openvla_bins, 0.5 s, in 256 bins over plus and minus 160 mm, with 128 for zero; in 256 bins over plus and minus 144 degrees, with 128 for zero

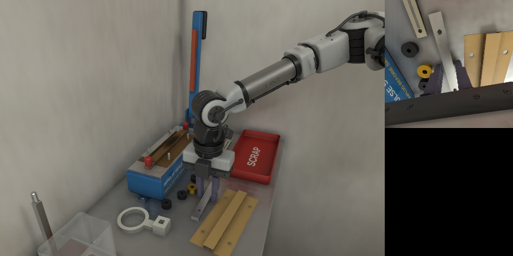R 37 161 628, 0 90 43, 92 17 -35, 25. Base. Camera 428, 0 -90 -43

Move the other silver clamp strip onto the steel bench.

128 111 120 128 128 128 51 128 128 128
